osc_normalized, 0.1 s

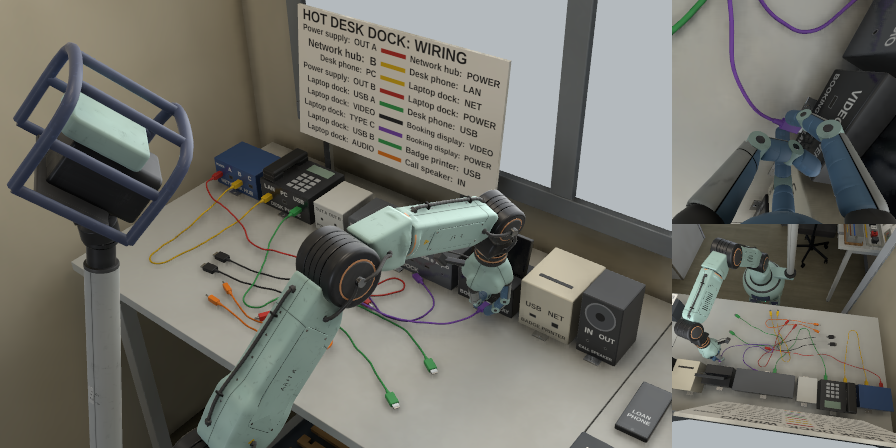R 609 -78 46, 11 16 -98, 99 -10 9, 19, tips 0 29 102, 12 4 148, -12 4 148. Base. Camera -501 -759 1179, 59 56 -58, 65 -76 -7

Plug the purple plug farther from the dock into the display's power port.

[0.021, -0.003, -0.002, -0.025, -0.016, 0.002, 0.76, 0.000, 0.000, 0.000, 0.000, 0.000, 0.000, 0.000, 0.000, 0.000, 0.000, 0.000, 0.000]
